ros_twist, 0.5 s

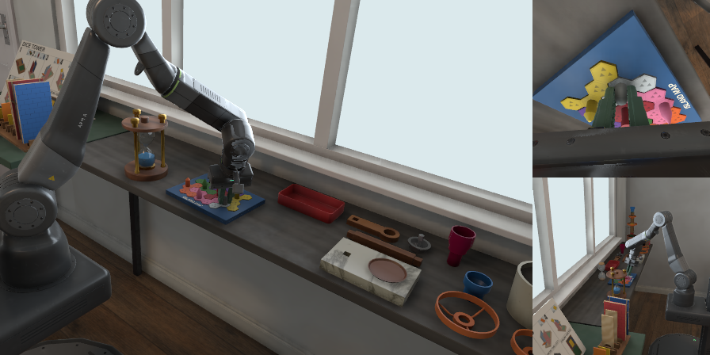R 497 -200 36, 22 31 -92, -81 58 0, 14. Base. Camera -320 -842 604, 77 48 -43, 57 -82 9

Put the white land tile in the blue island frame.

twist: {linear: {x: 0.000, y: 0.000, z: 0.000}, angular: {x: 0.00, y: 0.00, z: 0.00}}
gripper: {position: 0.036}
cmd_vel: {linear: {x: 0.000, y: 0.000}, angular: {z: 0.000}}
